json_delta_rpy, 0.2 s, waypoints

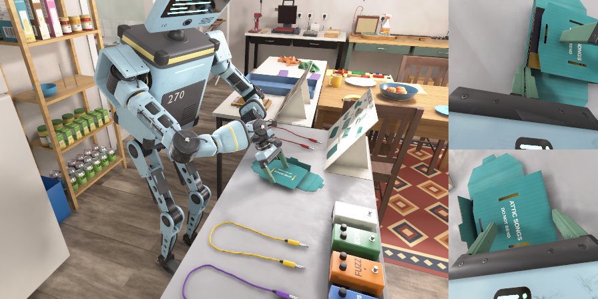R 552 63 31, 54 8 -84, -1 -99 -10, 105. L 473 184 18, 68 0 -73, 0 -100 0, 1. Base. Camera 964 -875 716, -51 70 -50, 80 60 0

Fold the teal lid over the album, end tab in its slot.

{"right": {"position": {"x": -0.5, "y": 6.1, "z": 10.9}, "rotation": {"roll": 5.0, "pitch": 0.2, "yaw": 0.5}, "grip": 0.94}, "left": {"position": {"x": 0.1, "y": -1.1, "z": -1.9}, "rotation": {"roll": -0.2, "pitch": 0.4, "yaw": -0.3}, "grip": 0.00}}
